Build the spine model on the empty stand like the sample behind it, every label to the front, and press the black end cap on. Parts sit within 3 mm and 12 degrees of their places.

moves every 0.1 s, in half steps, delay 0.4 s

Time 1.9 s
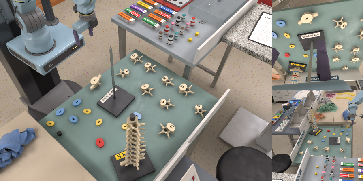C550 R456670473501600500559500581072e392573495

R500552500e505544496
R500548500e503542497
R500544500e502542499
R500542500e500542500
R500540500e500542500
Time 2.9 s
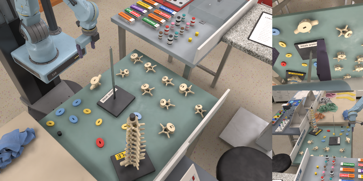C550 R456692473501600500559500581072e393593494

hold
hold
hold
hold
E493497
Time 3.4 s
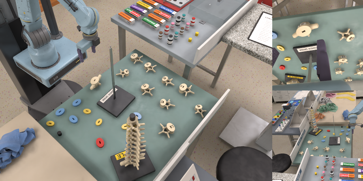C550 R456696473501600500559500581072e392599495

E477491
E462486
E461486
hold
hold
hold
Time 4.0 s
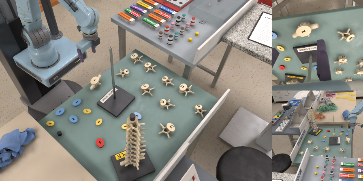C550 R456696473501600500559500581072e392599495

hold
hold
hold
hold
R498502496502506501500
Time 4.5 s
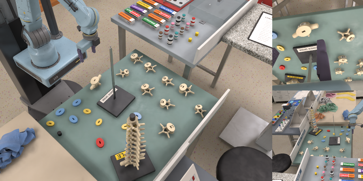C550 R456696473501600500559500581072e392599495

R498506493505514504500
R497510485506524508500
R495514478509534510495
R495518475514542512500
R498520475515548513492
R500522472517548511500
R500520472518546510495
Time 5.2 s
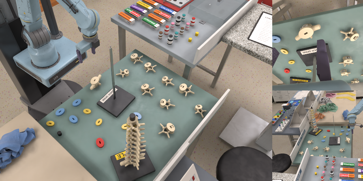C550 R455698470497600504569500572072e395600491

R500520472519546508500
R503522471520548507496
R502522473520548504500
R503522471519548503500
R503524471518548500500
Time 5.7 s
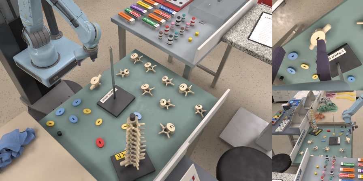C550 R455703463493597522594499535056e402604480

R506526471517548498500
R505528473518548497500
R505530473517548496500
R506532474515546494500
R508532481514542493500
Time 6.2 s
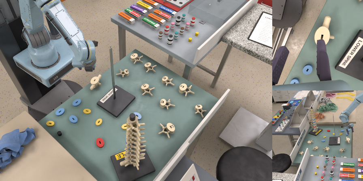C550 R456710455505591541599499490052e405608468

R509530486512536495500
R507526495508526496500
R507520501504516498500
R506514502503510497500
R503506503
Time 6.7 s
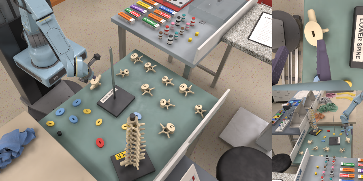C550 R457718448529583547586499449052e405613459

hold
hold
R503506505
R508516509500502500500
R511524515
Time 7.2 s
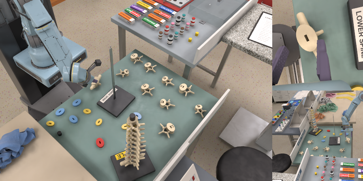C550 R459722448536581546580499440052e405615456

R512526517
R510520513
R505512507
hold
R500502500
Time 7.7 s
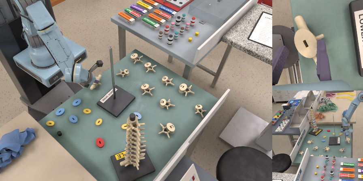C550 R461726451536581546579499439052e408617454

R500500500500500500460
R500500500500500500460
R500500500500500500460
R500500500500500500461
hold
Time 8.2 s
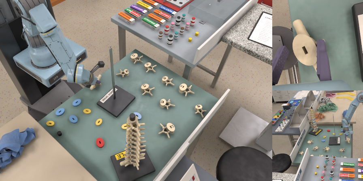C550 R462728452536581546579499439050e409618454

hold
R500498500
R501488498
R501472498
R501448498500502500500
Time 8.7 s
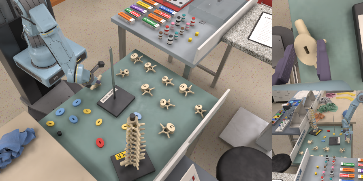C550 R462728452536581546579499439038e409618454

R504424498
R507406495499502502500
R509396492
R510394491500504500500
R513394490501506498500
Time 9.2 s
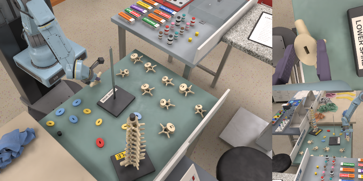C550 R462717452537581546579499438038e405612461

R516396490501506498500
R518394484501506498500
R521396481503508500500
R522396477503508500500
R523400472501508498500
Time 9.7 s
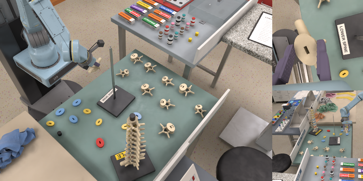C550 R465688449538581544576499435038e397604476

R524402468500510497500
R528404461501512498500
R529408456500512500500
R531420453500510500500e515514466
R531428456500510500500
